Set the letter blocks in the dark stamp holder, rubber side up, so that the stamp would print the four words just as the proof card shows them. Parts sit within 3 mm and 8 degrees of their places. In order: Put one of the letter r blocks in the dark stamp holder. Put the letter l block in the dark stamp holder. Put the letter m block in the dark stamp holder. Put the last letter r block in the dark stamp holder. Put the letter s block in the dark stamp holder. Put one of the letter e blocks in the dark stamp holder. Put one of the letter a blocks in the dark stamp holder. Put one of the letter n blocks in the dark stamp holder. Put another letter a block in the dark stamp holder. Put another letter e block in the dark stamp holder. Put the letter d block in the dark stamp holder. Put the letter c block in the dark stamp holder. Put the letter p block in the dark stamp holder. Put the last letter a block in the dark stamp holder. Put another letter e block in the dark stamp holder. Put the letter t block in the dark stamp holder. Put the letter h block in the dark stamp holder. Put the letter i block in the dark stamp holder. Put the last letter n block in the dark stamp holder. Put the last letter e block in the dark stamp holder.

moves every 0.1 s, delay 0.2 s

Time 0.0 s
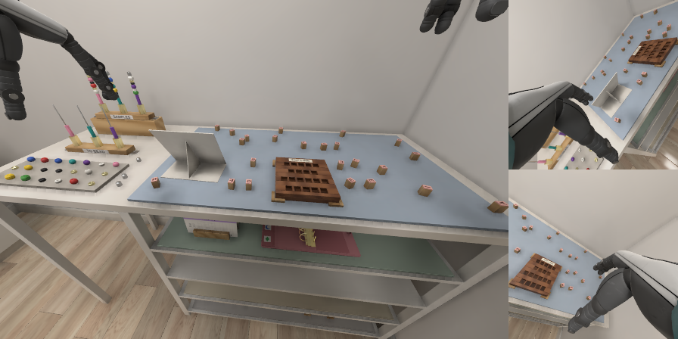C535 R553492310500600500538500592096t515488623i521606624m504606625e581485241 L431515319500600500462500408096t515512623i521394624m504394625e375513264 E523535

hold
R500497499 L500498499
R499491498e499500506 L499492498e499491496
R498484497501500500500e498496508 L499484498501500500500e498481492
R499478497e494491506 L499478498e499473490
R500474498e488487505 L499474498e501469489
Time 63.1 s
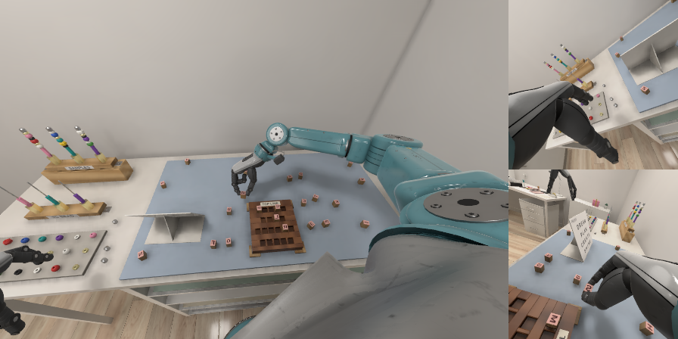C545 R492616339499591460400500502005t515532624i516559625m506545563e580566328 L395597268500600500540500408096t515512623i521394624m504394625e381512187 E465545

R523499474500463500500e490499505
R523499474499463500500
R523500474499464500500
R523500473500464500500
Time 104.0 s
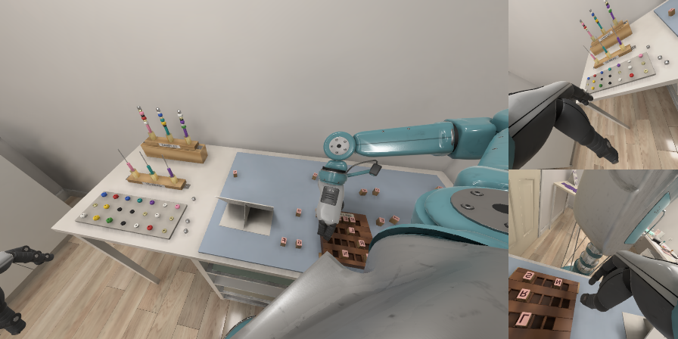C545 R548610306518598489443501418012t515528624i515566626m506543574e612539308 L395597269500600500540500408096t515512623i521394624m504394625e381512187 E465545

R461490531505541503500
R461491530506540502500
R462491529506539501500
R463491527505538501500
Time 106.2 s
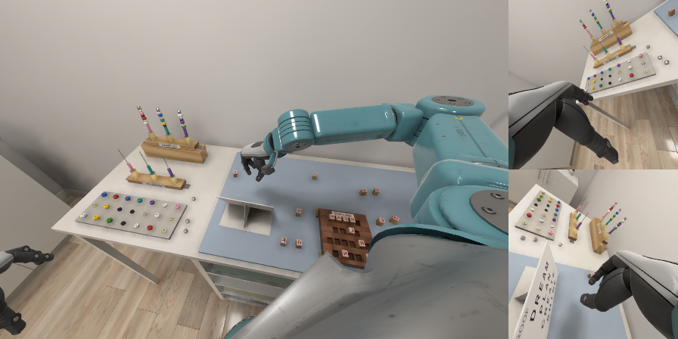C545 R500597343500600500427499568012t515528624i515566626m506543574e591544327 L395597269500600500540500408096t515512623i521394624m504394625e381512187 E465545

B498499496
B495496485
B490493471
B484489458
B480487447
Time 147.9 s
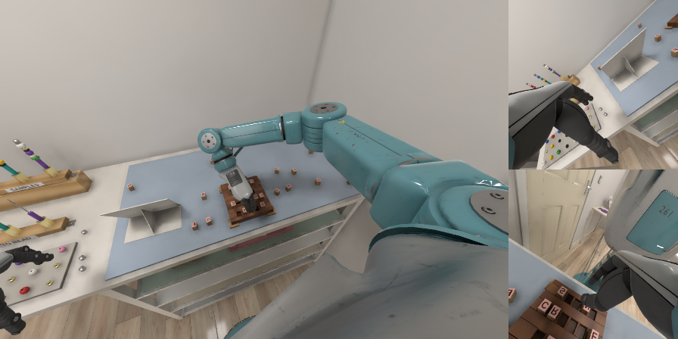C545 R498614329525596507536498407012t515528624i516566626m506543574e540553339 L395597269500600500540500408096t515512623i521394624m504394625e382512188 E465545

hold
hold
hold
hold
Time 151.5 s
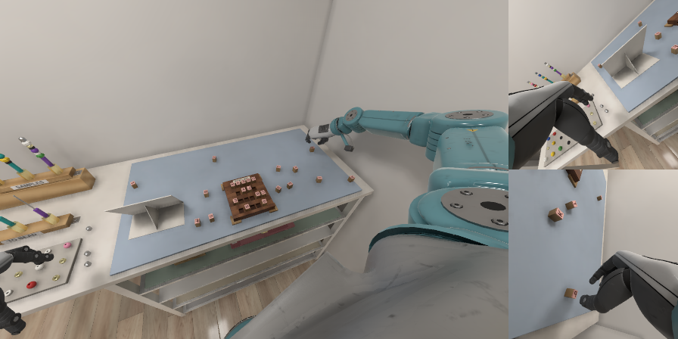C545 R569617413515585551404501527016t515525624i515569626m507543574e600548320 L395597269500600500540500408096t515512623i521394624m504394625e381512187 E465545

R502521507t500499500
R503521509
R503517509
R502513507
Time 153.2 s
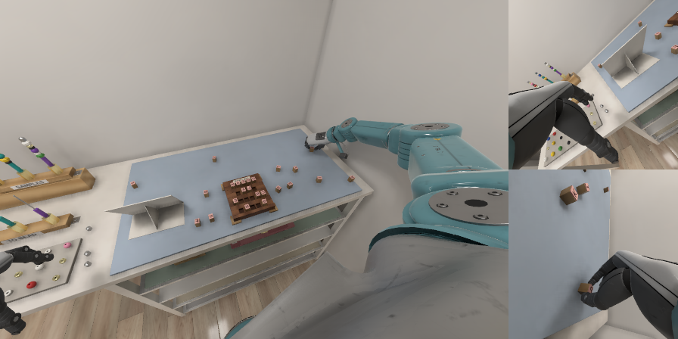C545 R570629417514585551404499528007t515530624i515562626m507543574e592557325 L395597269500600500540500408096t515512623i521394624m504394625e381512187 E465545

R500499500t501514495i503484494
R500492500i502486495m500500497
R499486499t501515495i502486495m500500497
R495489495500502500500m500500497
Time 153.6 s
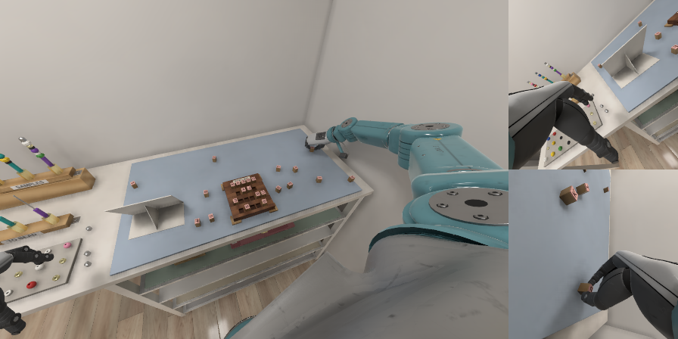C545 R570628417514585551404500528005t516532624i516560625m507543572e592556325 L395597268500600500540500408096t515512623i521394624m504394625e381512187 E465545

R490495491499505500500t501514496m500500497
R486499489499506499500
R485499488500506499500m500500497
R485498487500506500500
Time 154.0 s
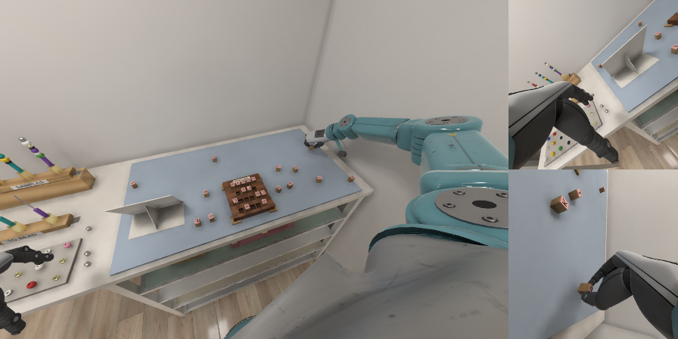C545 R567625415517585550405500533005t516532624i516560625m507544568e596552323 L395597269500600500540500408096t515512623i521394624m504394625e381512187 E465545

R485498486500506501500m500500497
R485499487500506501500e503488499
R486499488500506500500m500501498e502490499
R487498489499506500500e501495500
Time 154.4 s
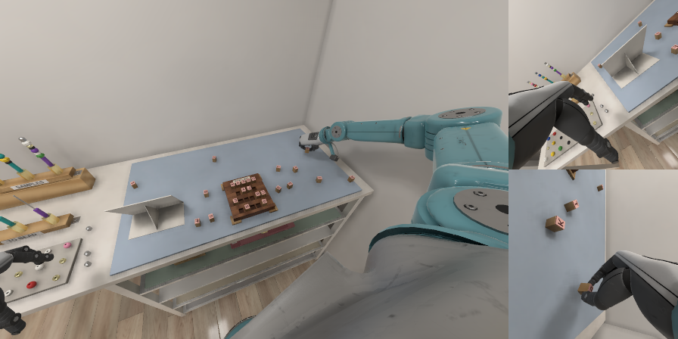C545 R561624409522585549409500541005t516532624i516560625m507544565e599547321 L395597269500600500540500408096t515512623i521394624m504394625e381512187 E465545

R488499489499506500500e502499498
R488499489500505500500e503501497
R488499489500505500500e502501498
R480496484500508500500
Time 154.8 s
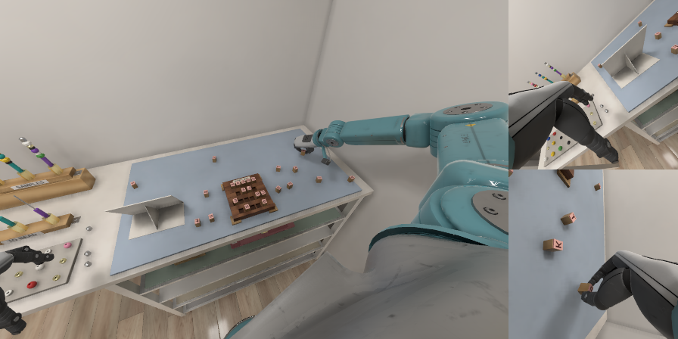C545 R555624404526585546412500548005t516532624i516560625m507545564e600545321 L395597269500600500540500408096t515512623i521394624m504394625e381512187 E465545

R469491475500513500500
R463490469501516500500
R461494467501517500500
R461498467500517500500
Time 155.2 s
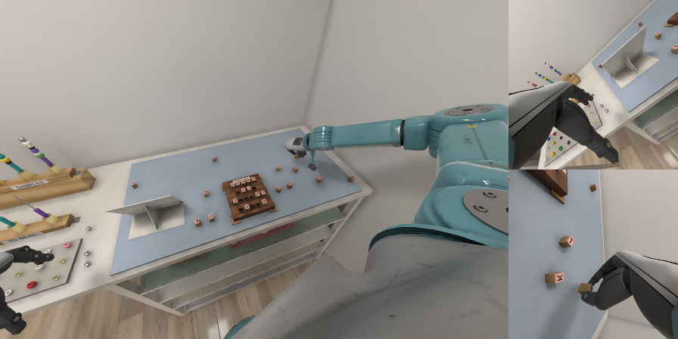C545 R545621395532585542420500561005t516532624i516560625m507545564e600546321 L395597269500600500540500408096t515512623i521394624m504394625e381512187 E465545

R461500467500517500500e469508521
R461498467500517500500e463508522
R461494467500517500500e459509521
R462493467500517500500e454510519
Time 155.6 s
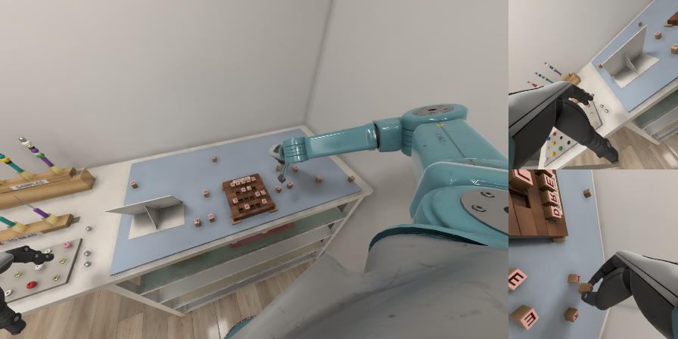C545 R528620380541585534438499578005t516532624i516560625m507545564e591548327 L395597269500600500540500408096t515512623i521394624m504394625e381512187 E465545

R462495467500517499500e449511517
R464497469499516499500
R467499472500514499500
R473500477500512499500
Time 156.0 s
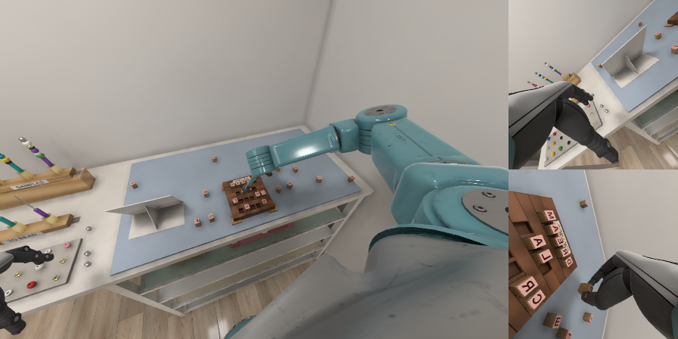C545 R511617365548585522459499591005t516532624i516560625m507545564e571553336 L395597269499600500540500408096t515512623i521394624m504394625e381512187 E465545

R480501482500509500500
R488502489500506500500
R494504494
R497505498
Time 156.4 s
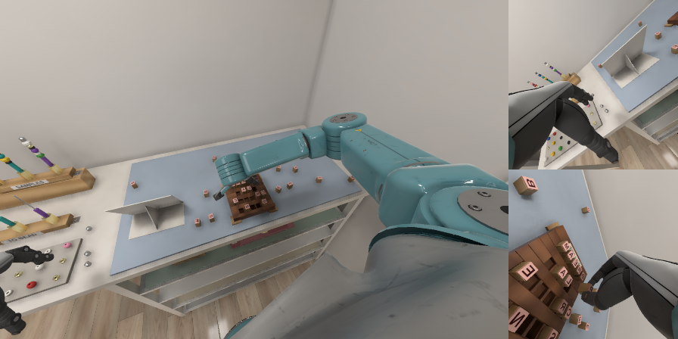C545 R501617355551585514475499597005t516532624i516560625m507545564e553558337 L395597269500600500540500408096t515512623i521394624m504394625e381512187 E465545

R499503500500500500500
hold
R500501500
hold
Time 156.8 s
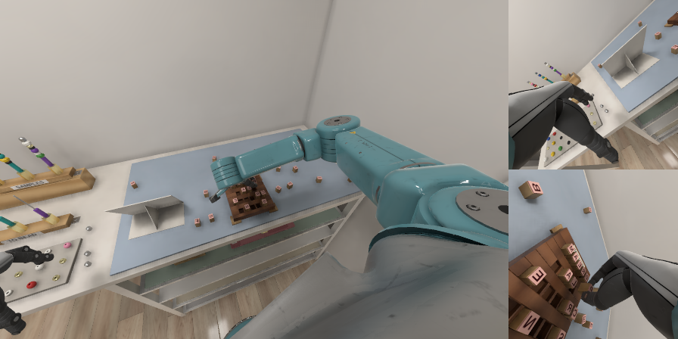C545 R500619354552585513476499597005t516532624i516560625m507545564e550560337 L395597269500600500540500408096t515512623i521394624m504394625e381512187 E465545

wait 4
R501500500
hold
hold
hold
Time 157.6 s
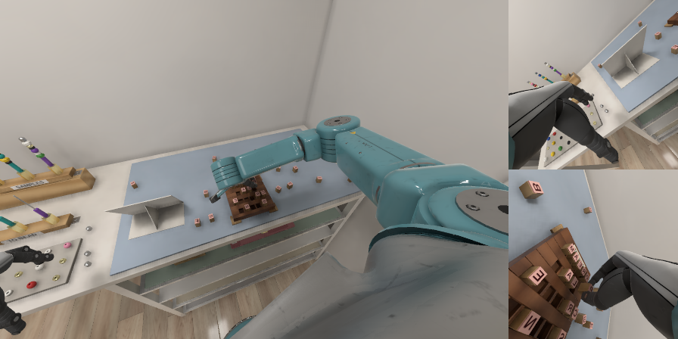C545 R500619354552585513476499597005t516532624i516560625m507545564e551560337 L395597269500600500540500408096t515512623i521394624m504394625e381512187 E465545

R500503500500501500500
R499507499500502501500
R499508499
R499508499
R500508500e498500500
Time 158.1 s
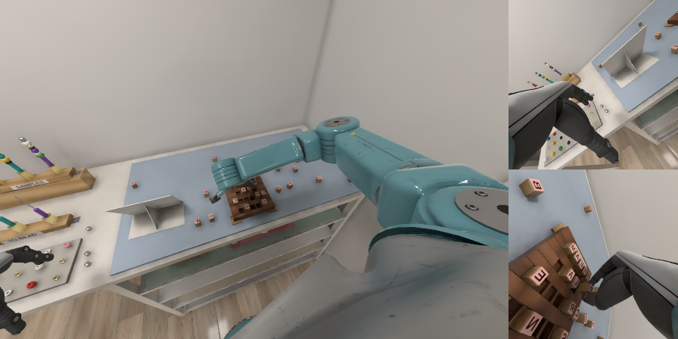C545 R500620354552585513478499597005t516532624i516560625m507545564e550561337 L395597269500600500540500408096t515512623i521394624m504394625e381512187 E465545

R500507500
R500506500
R500506500
hold
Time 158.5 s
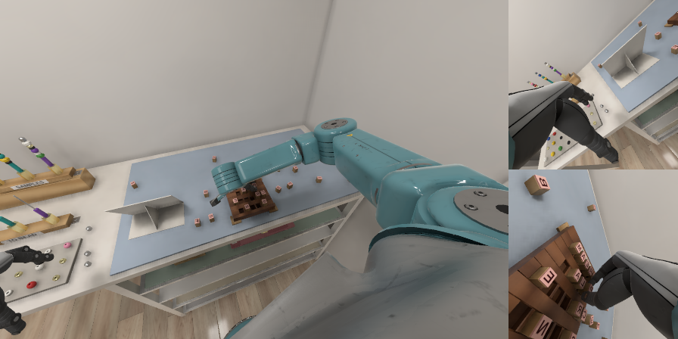C545 R499624354551585512478499597005t516532624i516560625m507545564e549562337 L395597269500600500540500408096t515512623i521394624m504394625e381512187 E465545

R500501500
hold
hold
Rt500507498i501493498
Rt500499500i500499500
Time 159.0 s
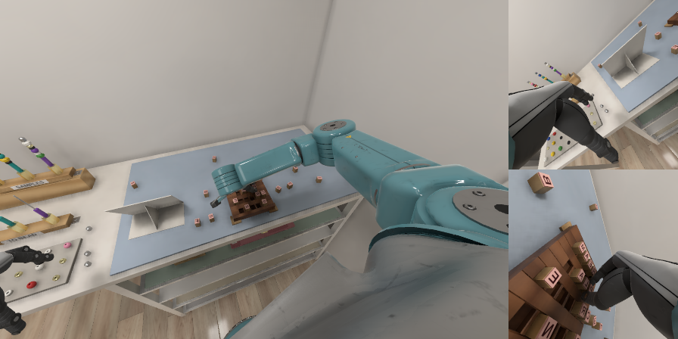C545 R499625354551585512478499597005t516532624i516560625m507545564e549562336 L395597269500600500540500408096t515512623i521394624m504394625e381512187 E465545

Ri500501500
Rt500499500i500501500
Rt500498500i500502500
Rt500498500i500502500
Rt500498500
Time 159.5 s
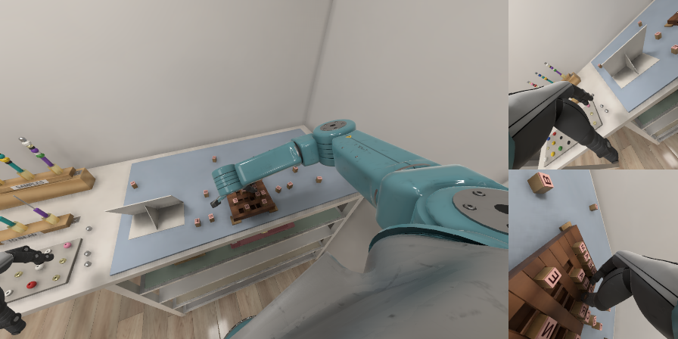C545 R499625354551585512478499597008t516530624i515562625m507545564e549562336 L395597269500600500540500408096t515512623i521394624m504394625e381512187 E465545

Rt500499500i500502500m500500502
Ri500503500
hold
R500496500
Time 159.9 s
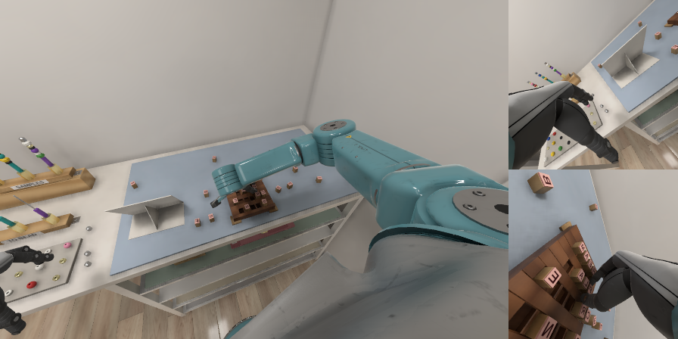C545 R499625354551585512478499597011t515528624i516563625m507545564e549562336 L395597269500600500540500408096t515512623i521394624m504394625e381512187 E465545

R500489500
R505481501500502500500m500500502
R513474503500506501500m500501503
R525478505499511502500m499499506
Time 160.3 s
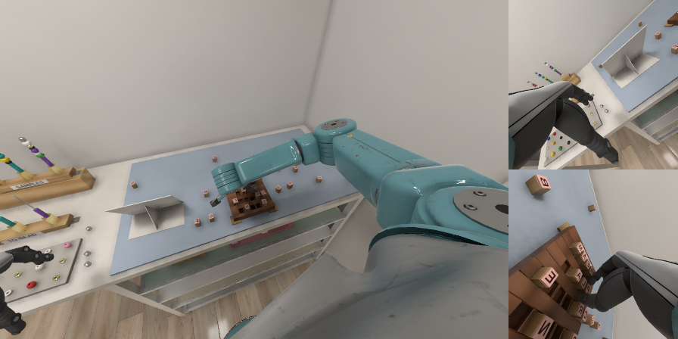C545 R499623354551585513478499597012t515528624i516566625m507545565e550561337 L395597269500600500540500408096t515512623i521394624m504394625e381512187 E465545

R539489508499516503500t500499500
R551498510500520504500m500499504e539493496
R558500512500523504500m500500502
R561499512500525504500m500500502
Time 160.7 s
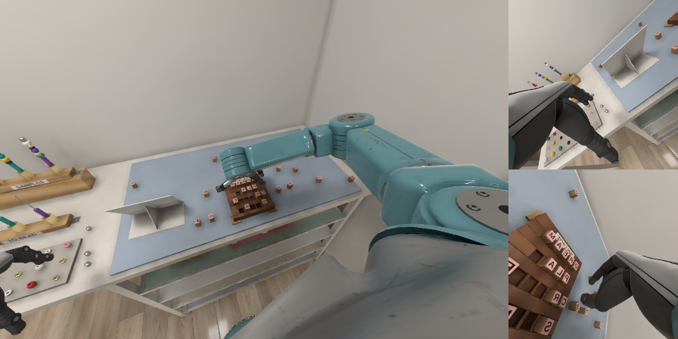C545 R510615356550587504493499600012t515528624i516566625m506544571e559558337 L395597269500600500540500408096t515512623i521394624m504394625e381512187 E465545

R562500512501525504500m500500502
R563500512502525504500
R563499512502525504500
R562500511502525504500
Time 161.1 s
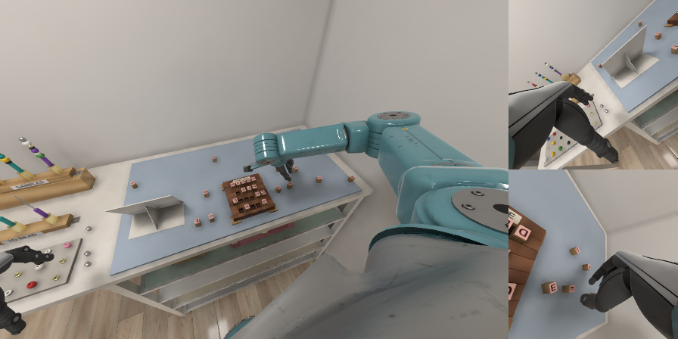C545 R536615360542590488529500596012t515527624i516566625m506543574e579554333 L395597269500600500540500408096t515512623i521394624m504394625e381512187 E465545

R562500511502525504500
R563499511503524504500
R563499511504524503500
R560499510504524503500
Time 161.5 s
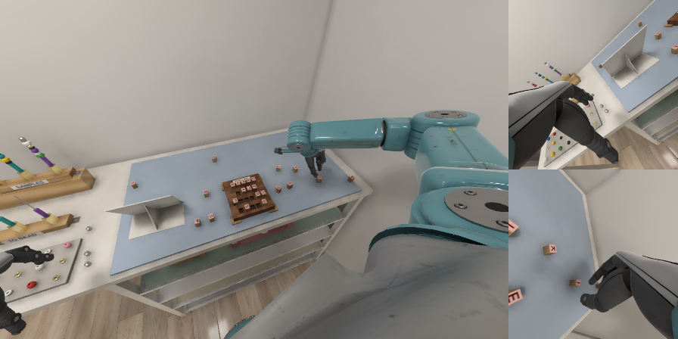C545 R563615365529593477563500578012t515527624i516566625m506543574e595549324 L395597269500600500540500408096t515512623i521394624m504394625e381512187 E465545

R554500509504522502500
R545501508503518501500
R534504505502513501500
R522506503502508501500
